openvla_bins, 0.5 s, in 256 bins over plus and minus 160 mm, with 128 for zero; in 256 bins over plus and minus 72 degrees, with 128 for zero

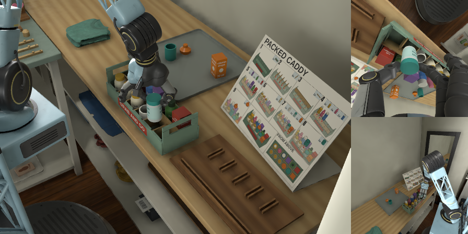R -68 -60 1303, 8 56 82, -93 -26 26, 41, tips 0 -33 175, 30 95 176, 0 31 177, -30 95 176. Base. Camera 1778, 0 -75 -67

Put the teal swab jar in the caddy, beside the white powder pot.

128 157 154 129 128 128 44 128 128 128 128 128 128 128 128 128 128 128 128 128 128 128
